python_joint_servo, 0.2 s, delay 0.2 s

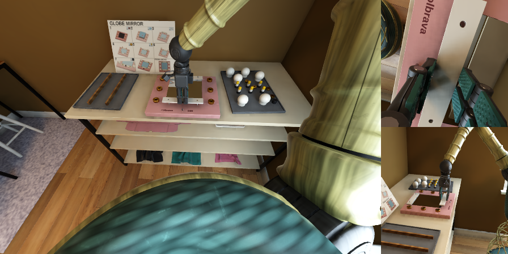R joints 147 21 23 118 -43 -45 -25, 639 -164 71, 0 1 -100, 93 -37 0, 35. Torso joints 461. Base. Head -19 52. Camera 121 -25 522, 58 -20 -79, -33 -95 0
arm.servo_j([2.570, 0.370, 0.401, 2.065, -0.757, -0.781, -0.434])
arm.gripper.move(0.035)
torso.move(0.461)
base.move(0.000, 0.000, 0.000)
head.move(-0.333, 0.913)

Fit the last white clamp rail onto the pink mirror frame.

arm.servo_j([2.558, 0.364, 0.392, 2.072, -0.766, -0.759, -0.429])
arm.gripper.move(0.000)
head.move(-0.332, 0.913)
